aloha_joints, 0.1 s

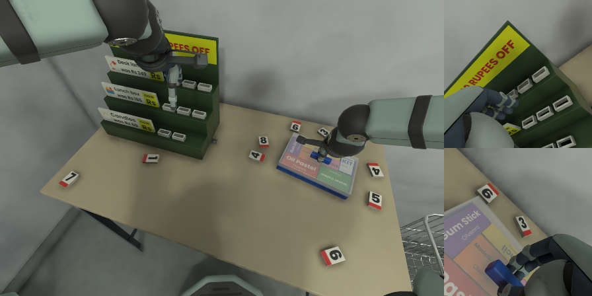R joints 137 40 28 119 57 18 11, 486 -324 55, -2 1 -100, 82 -58 -2, 9, tips 12 27 104, 20 48 105, 5 49 105, -9 36 47. L joints 152 15 52 98 56 -20 -9, 525 88 279, 0 0 -100, -100 0 0, 81, tips 13 10 103, 18 -89 104, 3 -89 105, -11 -90 102. Torso joints 692. Base. Camera 130 -4 568, 62 -2 -79, -4 -100 0
[2.657, 0.260, 0.900, 1.710, 0.973, -0.348, -0.161, 1.00, 0.013, 0.010, 0.103, 0.018, -0.089, 0.104, 0.003, -0.089, 0.105, -0.011, -0.090, 0.102, 2.393, 0.695, 0.489, 2.081, 1.001, 0.307, 0.200, 0.11, 0.012, 0.027, 0.104, 0.020, 0.048, 0.105, 0.005, 0.049, 0.105, -0.009, 0.036, 0.047, 0.692, 0.000, 0.000, 0.000]

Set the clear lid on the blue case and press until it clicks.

[2.657, 0.261, 0.900, 1.710, 0.973, -0.348, -0.161, 1.00, 0.013, 0.010, 0.103, 0.018, -0.089, 0.104, 0.003, -0.089, 0.105, -0.011, -0.090, 0.102, 2.392, 0.693, 0.490, 2.081, 1.002, 0.305, 0.202, 0.00, 0.016, 0.048, 0.096, 0.018, 0.038, 0.101, 0.005, 0.040, 0.100, -0.009, 0.035, 0.048, 0.692, 0.000, 0.000, 0.000]
